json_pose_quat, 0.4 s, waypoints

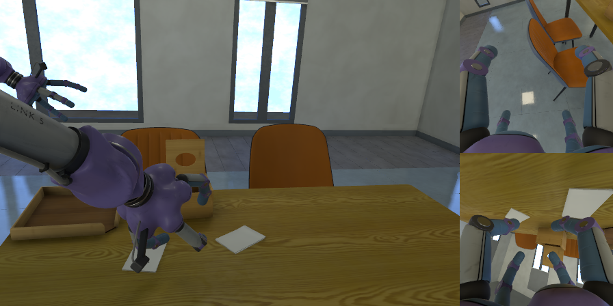R 541 -522 104, 71 26 -66, 0 93 36, 93, tips 0 -59 178, 54 0 178, 0 54 178, -53 0 178. L 651 314 159, 68 -45 -58, -21 -88 43, 195, tips 0 110 179, 110 0 179, 0 -110 179, -110 0 179. Camera 142 -1023 469, 69 65 -33, 70 -71 5
{"right": {"position": [0.541, -0.522, 0.104], "rotation": [0.377, 0.069, 0.907, 0.172], "gripper": 0.093, "thumb": [0.000, -0.059, 0.178], "index": [0.054, 0.000, 0.178], "middle": [0.000, 0.054, 0.178], "ring": [-0.053, 0.000, 0.178]}, "left": {"position": [0.651, 0.314, 0.159], "rotation": [0.247, 0.889, -0.010, 0.385], "gripper": 0.195, "thumb": [0.000, 0.110, 0.179], "index": [0.110, 0.000, 0.179], "middle": [0.000, -0.110, 0.179], "ring": [-0.110, 0.000, 0.179]}}

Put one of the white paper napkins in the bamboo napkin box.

{"right": {"position": [0.505, -0.496, 0.079], "rotation": [0.445, 0.080, 0.892, -0.011], "gripper": 0.095, "thumb": [0.000, -0.057, 0.179], "index": [0.057, 0.000, 0.179], "middle": [0.000, 0.057, 0.179], "ring": [-0.057, 0.000, 0.179]}}
